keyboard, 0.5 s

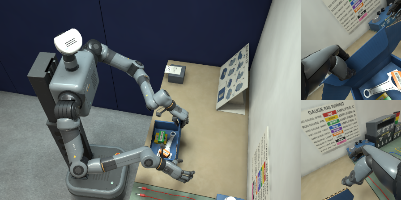R 152 1416 723, 66 61 44, 57 -1 -82, 72, tips 17 2 123, 28 91 125, 6 91 125, -17 91 121. L 140 1402 979, 6 100 -3, -95 7 30, 5, tips 16 -30 123, 24 -52 125, 6 -51 123, -13 -48 121. Base. Camera 2406, -2 77 64, 100 2 0

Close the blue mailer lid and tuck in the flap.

R> a43 f2 w19 e6 l1 thumb 0 -1 0 L> x5 thumb 0 8 2 index 0 -4 1 middle 0 -3 1 ring 0 -1 1
